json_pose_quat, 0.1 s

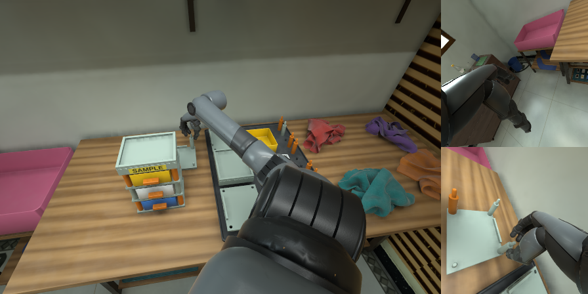R 542 -625 90, 5 -2 -100, 99 -12 5, 28, tips 17 26 123, 26 70 124, 6 69 124, -13 42 59. L 428 269 244, 0 0 -100, -100 0 0, 96, tips 17 13 122, 29 -106 123, 6 -107 125, -18 -107 121. Base. Head -61 42. Camera 92 -73 654, 36 -65 -67, -87 -49 0
{"right": {"position": [0.542, -0.625, 0.090], "rotation": [0.022, 0.749, 0.662, 0.011], "gripper": 0.028, "thumb": [0.017, 0.026, 0.123], "index": [0.026, 0.070, 0.124], "middle": [0.006, 0.069, 0.124], "ring": [-0.013, 0.042, 0.059]}, "left": {"position": [0.428, 0.269, 0.244], "rotation": [0.000, 0.707, -0.707, 0.000], "gripper": 0.096, "thumb": [0.017, 0.013, 0.122], "index": [0.029, -0.106, 0.123], "middle": [0.006, -0.107, 0.125], "ring": [-0.018, -0.107, 0.121]}, "base": [0.000, 0.000, 0.000], "head": [-1.059, 0.734]}

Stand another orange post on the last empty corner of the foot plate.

{"right": {"position": [0.536, -0.625, 0.122], "rotation": [0.018, 0.750, 0.662, 0.012], "gripper": 0.038, "thumb": [0.017, 0.019, 0.123], "index": [0.026, 0.073, 0.124], "middle": [0.006, 0.073, 0.124], "ring": [-0.013, 0.041, 0.065]}, "left": {"position": [0.427, 0.269, 0.244]}}
